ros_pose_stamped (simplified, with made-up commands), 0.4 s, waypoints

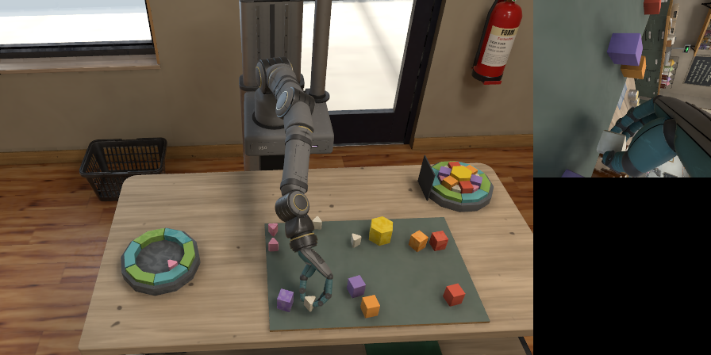R 776 49 44, 62 -34 -71, 48 88 0, 18, tips 12 23 104, 20 53 106, 6 53 106. Base. Camera 1418 -65 974, -75 2 -66, 4 100 -1
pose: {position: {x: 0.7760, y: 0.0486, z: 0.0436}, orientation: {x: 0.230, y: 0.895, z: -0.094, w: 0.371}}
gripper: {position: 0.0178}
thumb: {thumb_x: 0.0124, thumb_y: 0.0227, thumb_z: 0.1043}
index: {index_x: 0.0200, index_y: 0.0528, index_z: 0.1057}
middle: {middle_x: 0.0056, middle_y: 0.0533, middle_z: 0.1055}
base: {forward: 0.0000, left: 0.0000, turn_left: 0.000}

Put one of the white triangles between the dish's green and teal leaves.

pose: {position: {x: 0.7283, y: 0.0751, z: 0.0508}, orientation: {x: 0.434, y: 0.816, z: -0.178, w: 0.336}}
gripper: {position: 0.0028}
thumb: {thumb_x: 0.0135, thumb_y: 0.0354, thumb_z: 0.1010}
index: {index_x: 0.0191, index_y: 0.0464, index_z: 0.1039}
middle: {middle_x: 0.0052, middle_y: 0.0482, middle_z: 0.1033}
base: {forward: 0.0000, left: 0.0001, turn_left: 0.000}
